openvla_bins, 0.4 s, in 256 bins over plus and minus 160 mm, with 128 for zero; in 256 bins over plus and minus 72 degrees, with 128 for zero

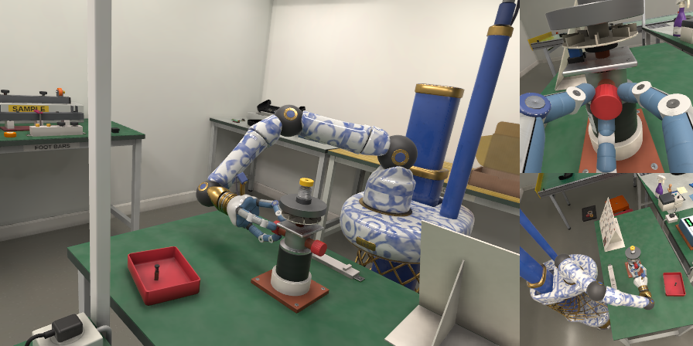R 38 127 844, 71 27 -64, -61 69 -39, 26, tips 0 -21 147, 18 10 148, -18 11 148. Base. Camera 1225, 12 -96 -27

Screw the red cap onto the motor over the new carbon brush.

128 127 128 148 136 110 15 128 143 119 109 118 114 146 117 114 128 128 128
